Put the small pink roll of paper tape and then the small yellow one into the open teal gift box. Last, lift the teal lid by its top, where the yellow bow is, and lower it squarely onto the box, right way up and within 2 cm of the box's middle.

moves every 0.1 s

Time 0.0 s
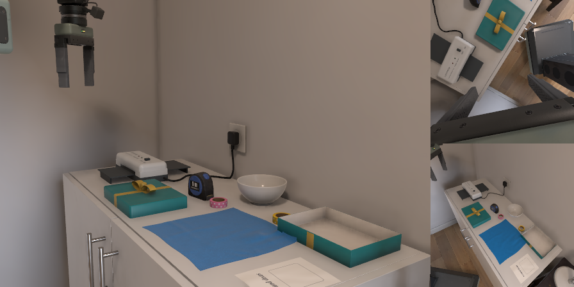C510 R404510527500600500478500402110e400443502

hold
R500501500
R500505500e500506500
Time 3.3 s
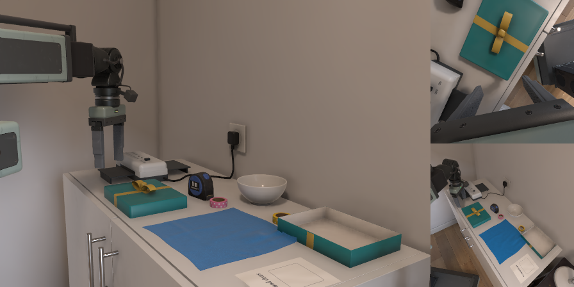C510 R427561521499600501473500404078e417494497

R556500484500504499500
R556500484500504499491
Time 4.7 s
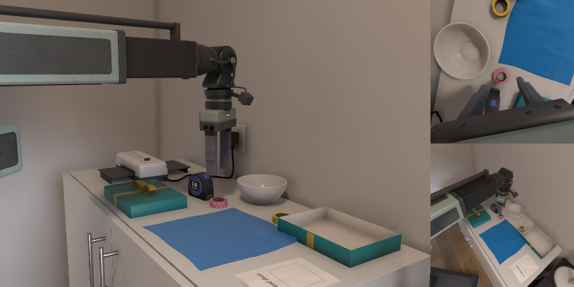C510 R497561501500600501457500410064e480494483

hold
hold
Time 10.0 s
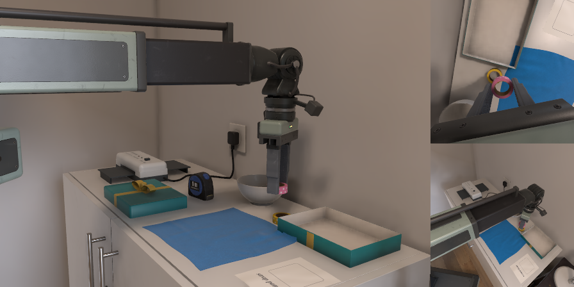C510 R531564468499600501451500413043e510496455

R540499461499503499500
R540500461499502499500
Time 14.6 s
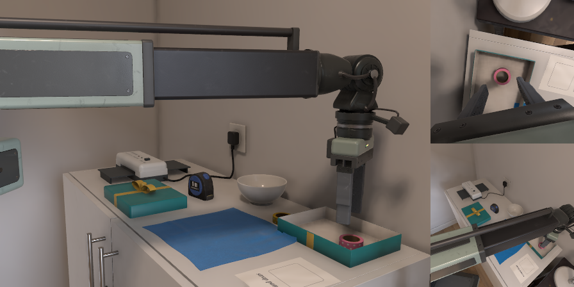C510 R558568442500600500444500417064e535501434

R469499539500509500500
R464500544500511500500
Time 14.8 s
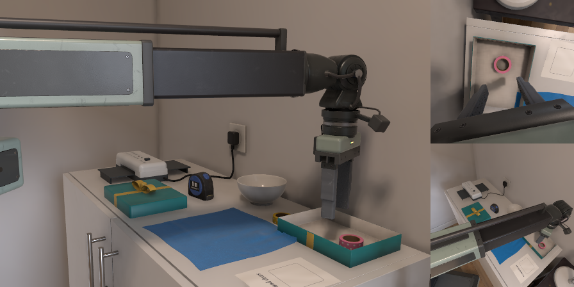C510 R552568450500600500438500421064e529501440

R463500545501511501500
R464500545501511501500
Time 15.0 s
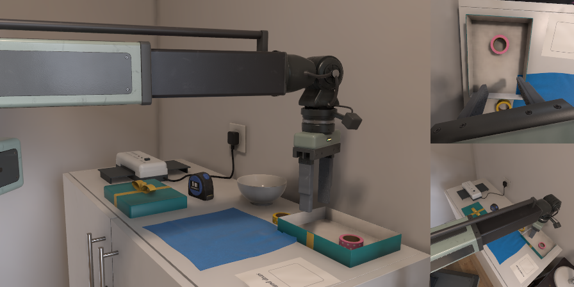C510 R545568459500600500432500427064e522501448

R466500543500511500500
R475500532500508500500
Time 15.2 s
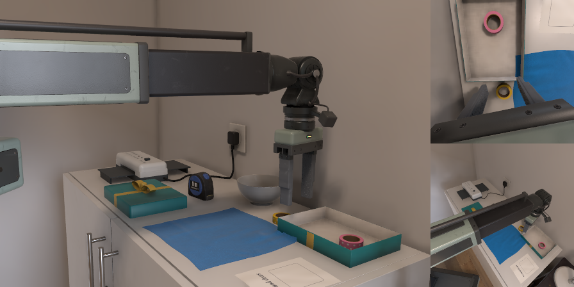C510 R537568469500600500426500432064e516501456

R485500519501505501500
R493499509
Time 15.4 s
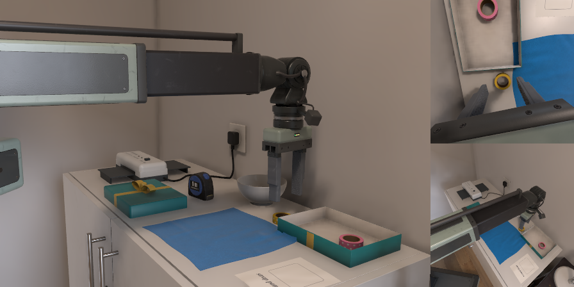C510 R534568473500600500424500435064e513501460

hold
R500500500500500500500
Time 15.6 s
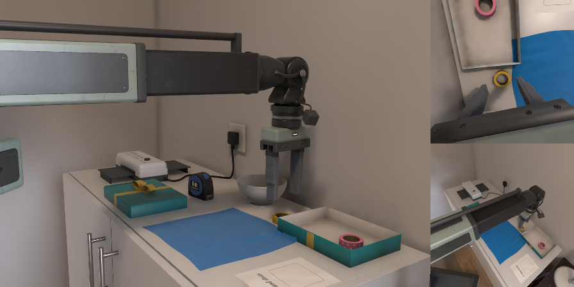C510 R533568474499600500423500436064e512501460

hold
hold
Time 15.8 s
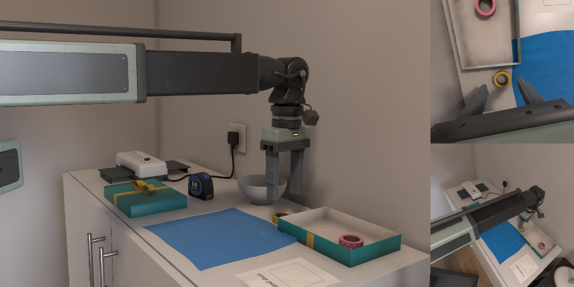C510 R533568474500600500423500436064e512501460

R500505500e500505499
R500513500e500513499
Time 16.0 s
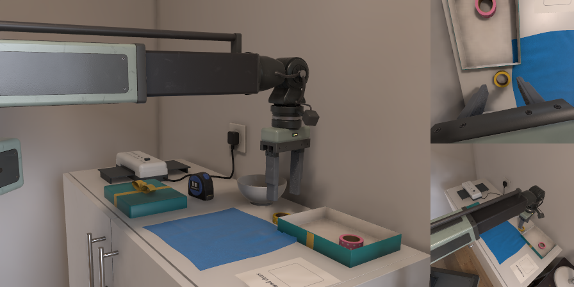C510 R533569474500600500423500436064e512502460

R500521500e499520500
R500525500e499523500
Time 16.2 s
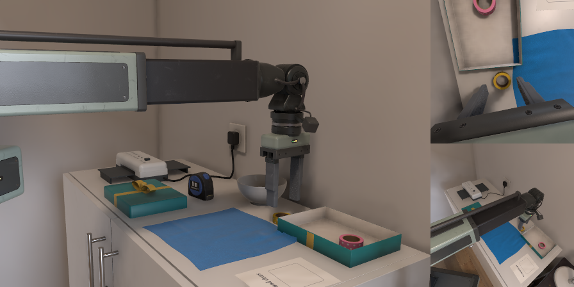C510 R533573474500600500423500436064e512506460

R500525500e499523500
R500522500e500522500
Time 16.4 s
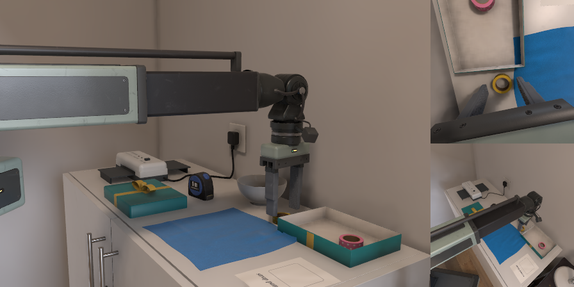C510 R533578474500600500423500436064e512511460

R500514500e500514499
hold
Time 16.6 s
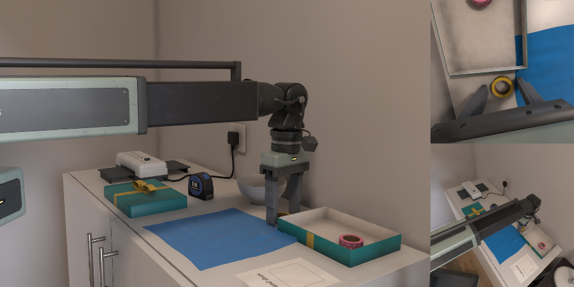C510 R533582474500600500423500436064e512515460

hold
hold
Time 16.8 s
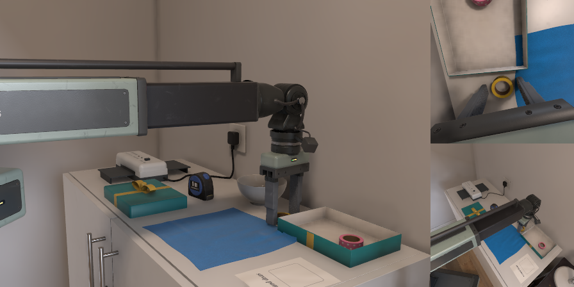C510 R533582474500600500423500436064e512515460

hold
R500500500500500500475
hold
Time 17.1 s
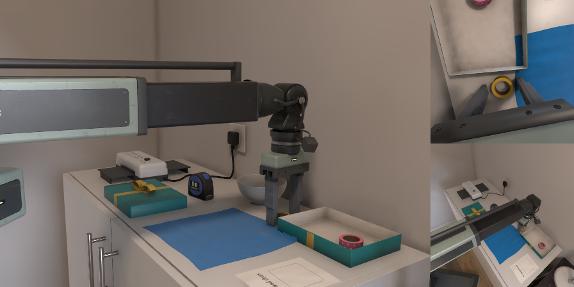C510 R533582474500600500423500436064e512514460

hold
hold
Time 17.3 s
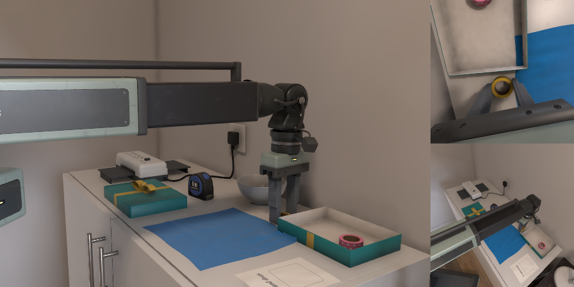C510 R533582474500600500423500436043e512514460

hold
hold
R500500500500500500495
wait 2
R500497500
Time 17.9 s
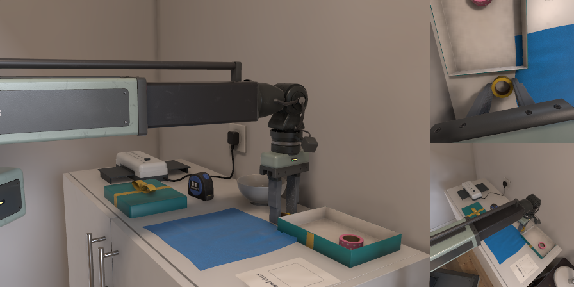C510 R533581474499600500423500436043e512514460

R500491500e499491500
R500482500e499483500
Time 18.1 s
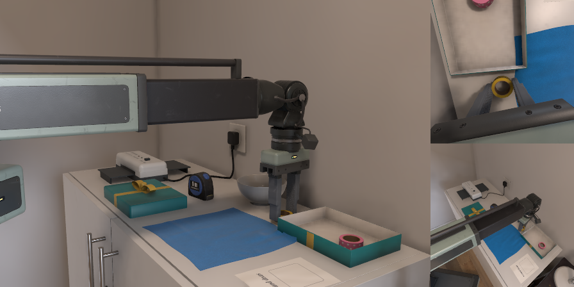C510 R533579474499600500423500436043e512513460

R500475500e499478500
R500472500e499476499
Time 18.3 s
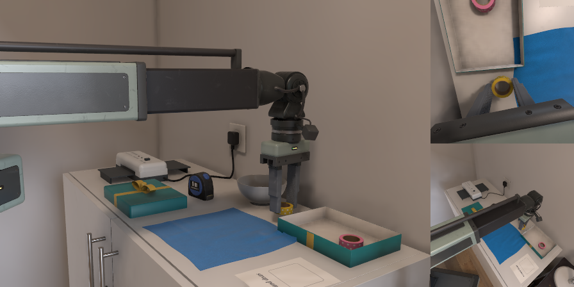C510 R533574474499600500423500436043e512508460

R500473500e499477499
R500478500e499479499
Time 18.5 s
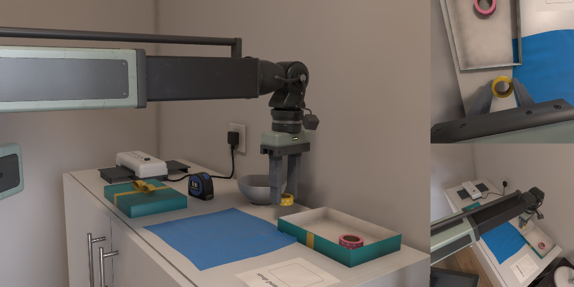C510 R533569474499600500423500436043e512503460

R500487500e499487499
hold
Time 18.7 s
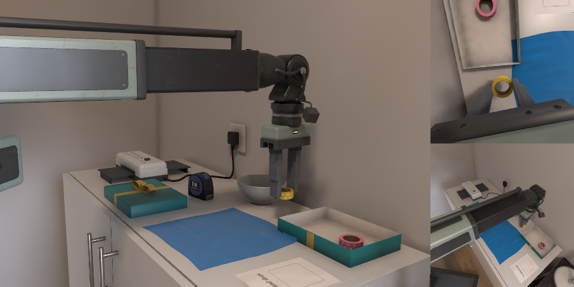C510 R533567474499600500423500436043e512500460

hold
hold
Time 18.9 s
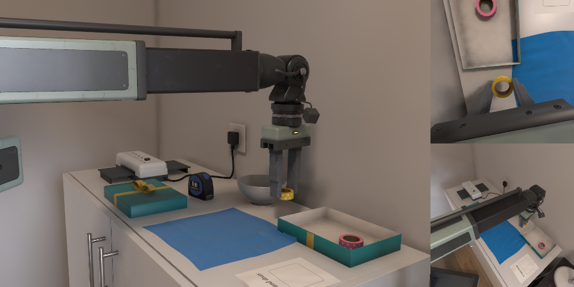C510 R533567474499600500423500436043e512500460

hold
R508500491500502500500
R518500481500504500500
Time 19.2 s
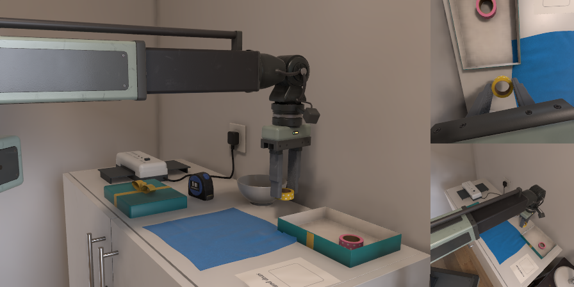C510 R534567473500600500423500436043e513500459

R529500470500506500500
R535500465500507499500
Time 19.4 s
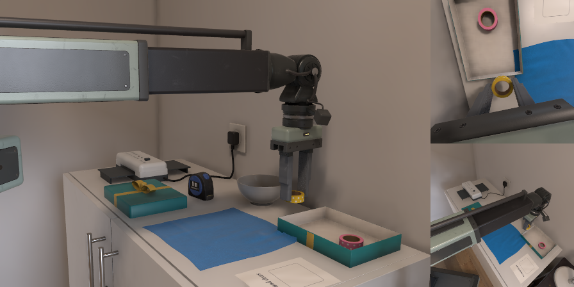C510 R540567467499600500420500440043e519500454

R533500467500507499500
R524500476500505499500
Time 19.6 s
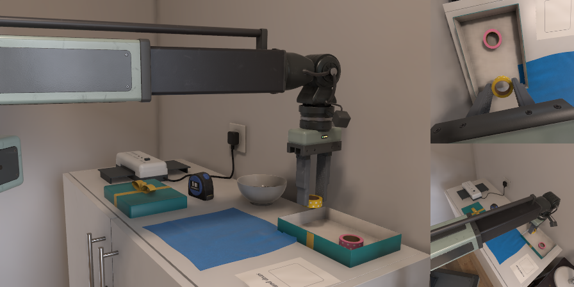C510 R547567460500600501417500444043e525500448

R512500487
R504500495
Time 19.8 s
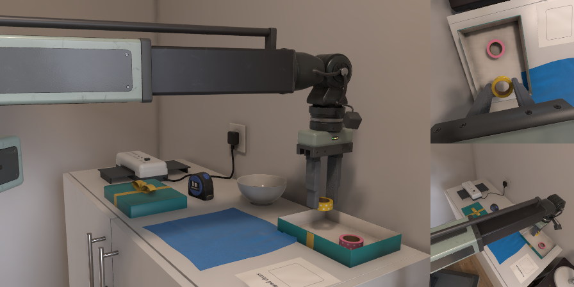C510 R550567456500600501416501446043e528500445

R500500499499500500500
hold
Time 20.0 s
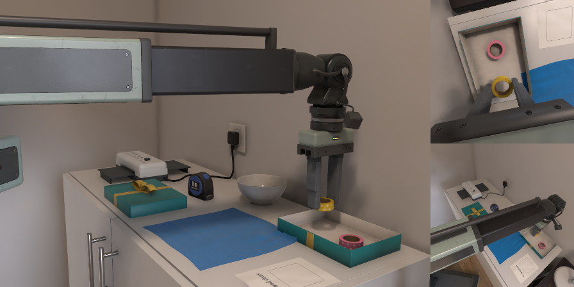C510 R550567456500600500416500446043e528500445

hold
R500505501e500505500
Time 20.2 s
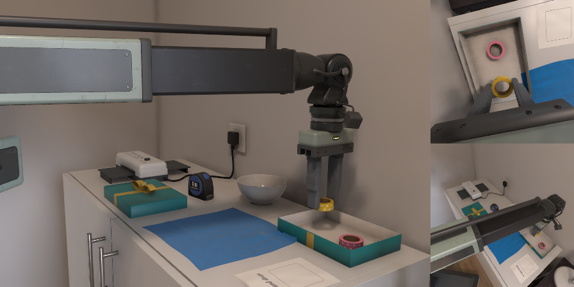C510 R550567456500600500416500446043e528500446

R500513501e500513500
R500522500e500520500
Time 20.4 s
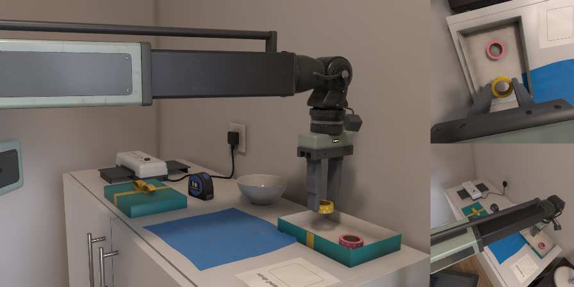C510 R550569456500600500416500446043e528502446

R500526500e500523499
R500525500e500523499
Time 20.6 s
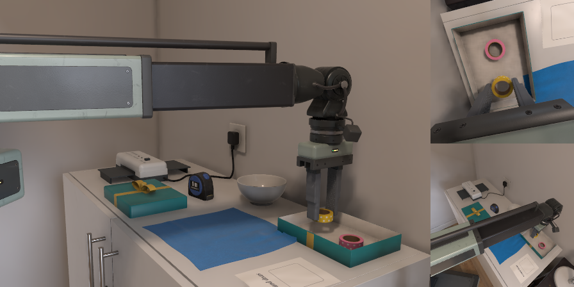C510 R550574456500600500416500446043e528507446

R500521500e500521500
R500513500e500513500
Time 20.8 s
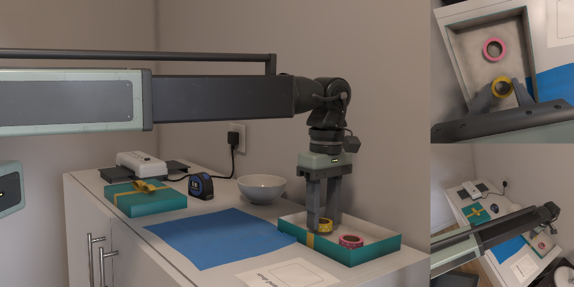C510 R550579456500600500416500446043e528512446

hold
hold
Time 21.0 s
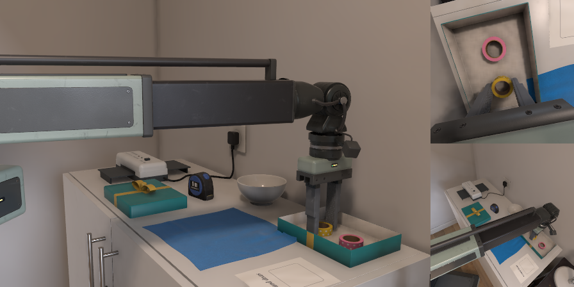C510 R550580456500600500416500446043e528513446

hold
hold
R500500500500500500521
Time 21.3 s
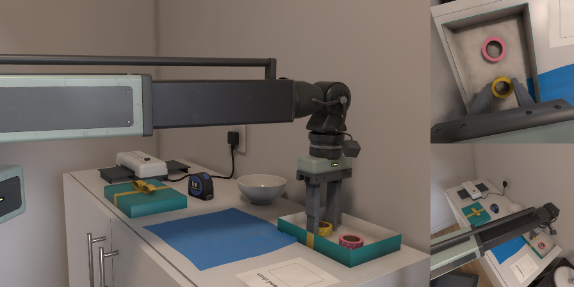C510 R550580456500600500416500446043e528513446

hold
hold
hold
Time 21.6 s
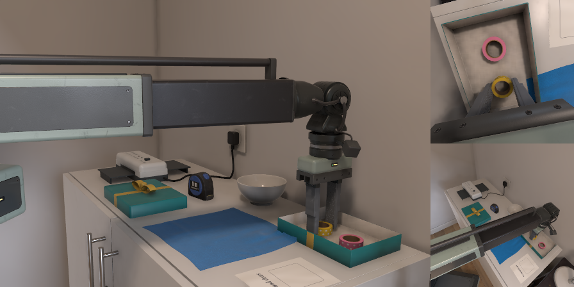C510 R550580456500600500416500446043e528513446

hold
hold
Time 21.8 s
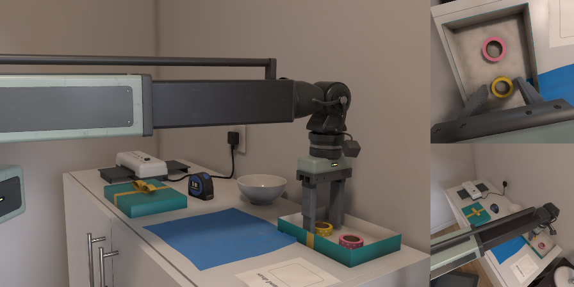C510 R550580456500600500416500446064e528513446

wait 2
R500499500
R500494500e500494499
R500486500e499486499
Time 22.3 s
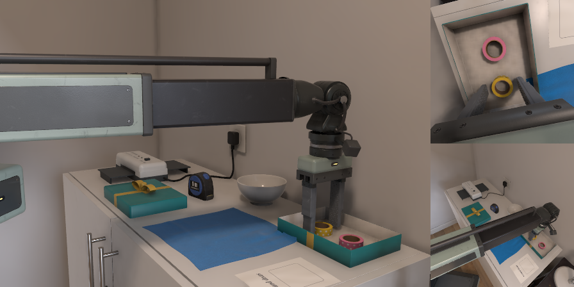C510 R550579456500600500416500446064e528512446

R500477500e499480499
R499472500e499477499
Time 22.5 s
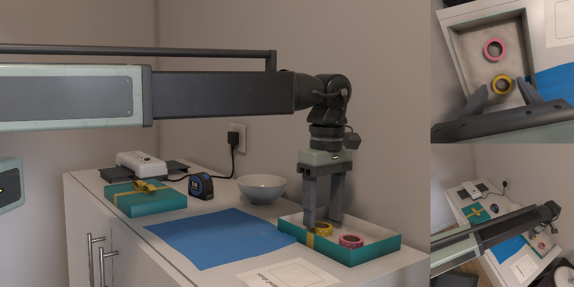C510 R550575456500600500416500446064e528508446

R499471500e499477499
R500472500e500477499
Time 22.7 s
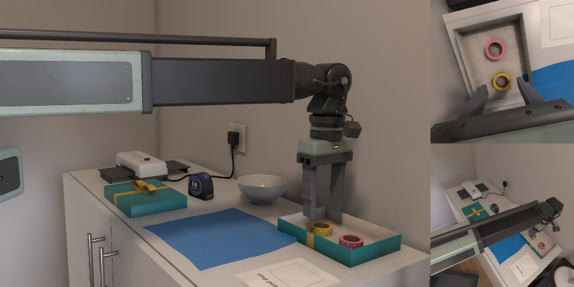C510 R550570456500600500416500446064e528503446

R500477500e500478500
R500487500e500487499
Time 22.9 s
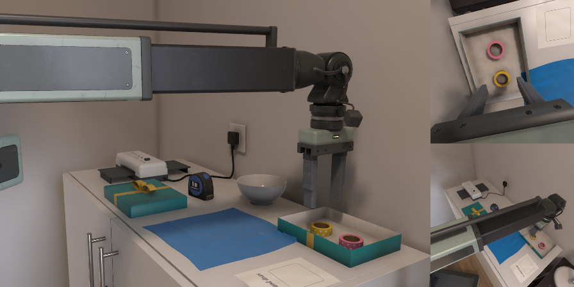C510 R550565456500600500416500446064e528498446

R500496500
hold
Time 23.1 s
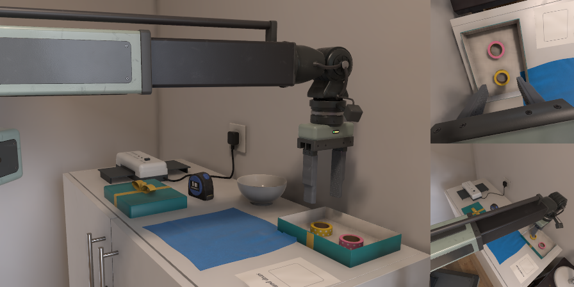C510 R550564456500600500416500446064e528497446

hold
hold
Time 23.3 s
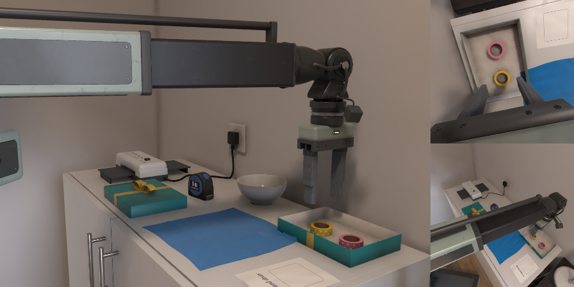C510 R550564456500600500416500446064e528497446

R494499503
R485499508500500500495
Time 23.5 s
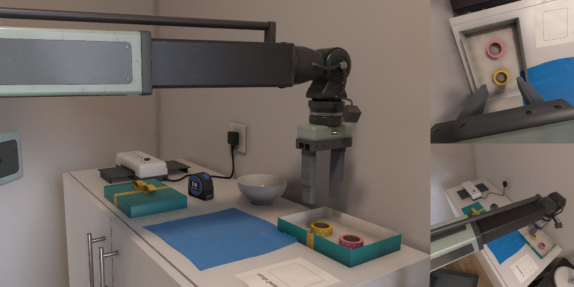C510 R549564457500600500416500446064e527497446

R469499516
R457500523500500500491
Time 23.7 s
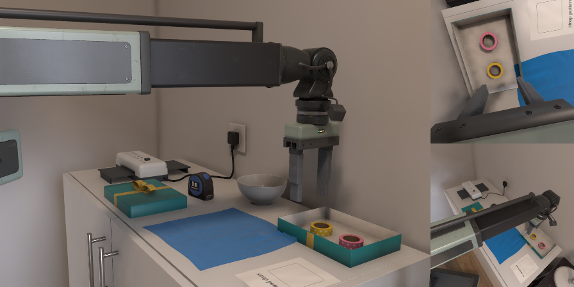C510 R542564461500600500416500446056e522497448

R450500525
R450500526500501500497
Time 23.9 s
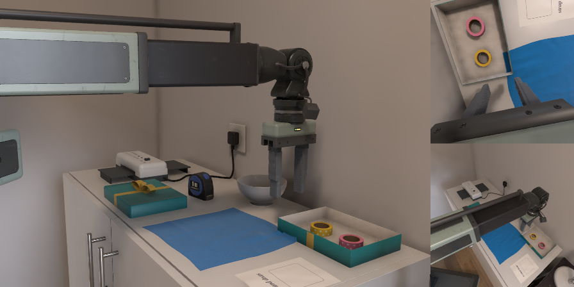C510 R531564466501600500416500446052e512497453

R450500526
R449500527501500501496
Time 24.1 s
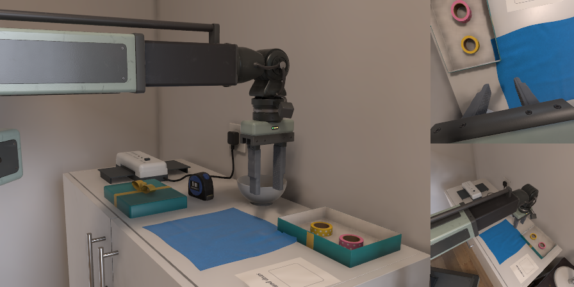C510 R520564472501600500416501446048e502497457

R450500526
R450500526500500501496
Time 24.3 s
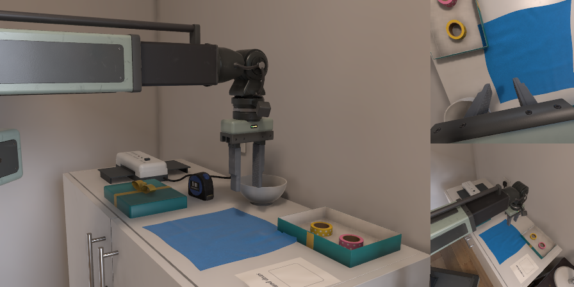C510 R510564477501600500416501446044e492497461

R450500526
R449500527
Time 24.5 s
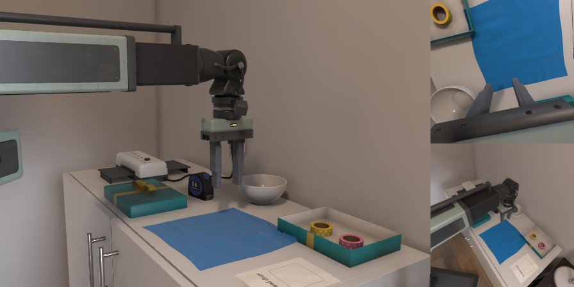C510 R499564483500600500416500446044e483497465

R451500526
R451500526
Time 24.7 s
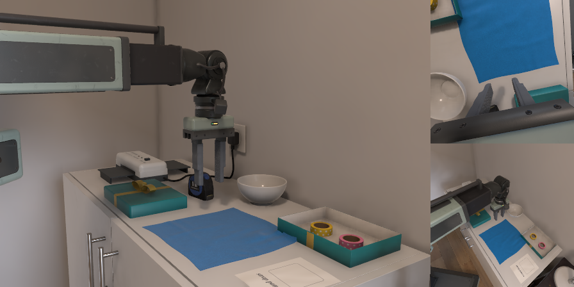C510 R489564488500600500416500446044e473497470

R450500526
R449500526501500500497
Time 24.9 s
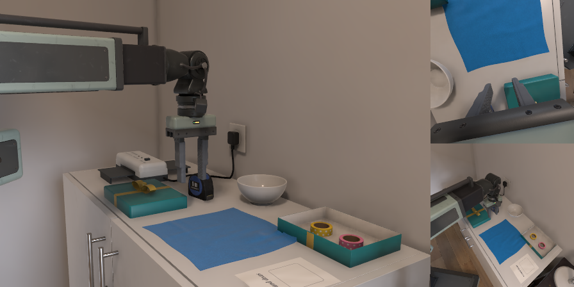C510 R478564493500600500416500446044e464497474

R449500526
R451500526
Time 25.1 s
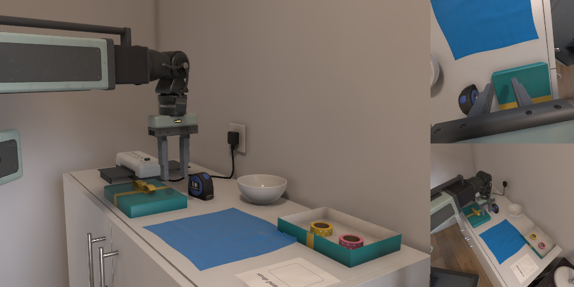C510 R468564499501600500416501446041e454497478

R451500526
R452500525
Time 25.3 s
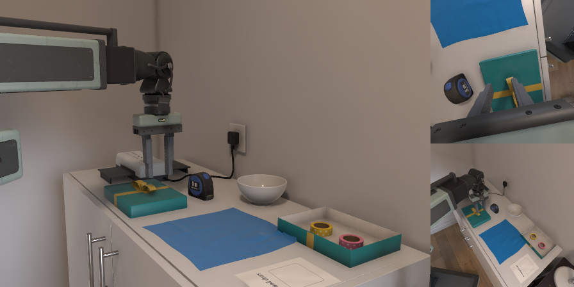C510 R457564504501600500416501446041e446497482

R464500519
R479500511
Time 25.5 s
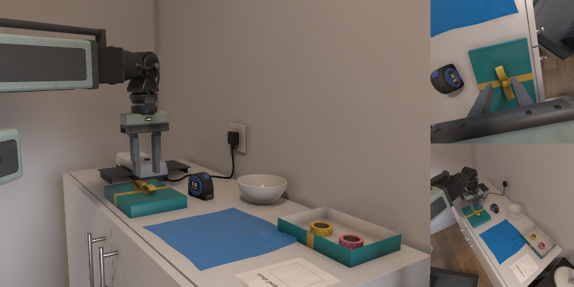C510 R451564508501600500416501446041e439497485

R491500505
hold
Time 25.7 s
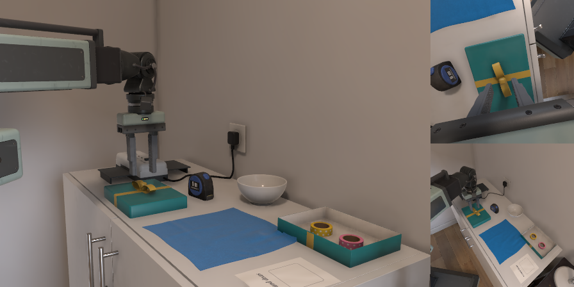C510 R449564509501600500416501446041e437497486

hold
hold
